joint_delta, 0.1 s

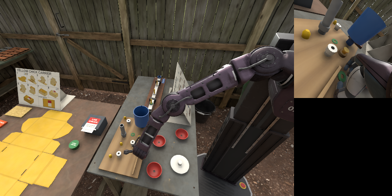R joints 44 53 -106 42 91 -67 155, 266 -524 10, 0 0 -100, -93 -37 0, 20, tips 13 17 90, 14 62 91, 5 36 63, -8 34 55, -18 32 50. Torso joints 797. Base. Camera 601 -293 758, -66 -38 -65, -48 88 -3

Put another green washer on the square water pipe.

R500500500499500501500499t501503500i500498500m500500499r500500500l500501499 B500500500
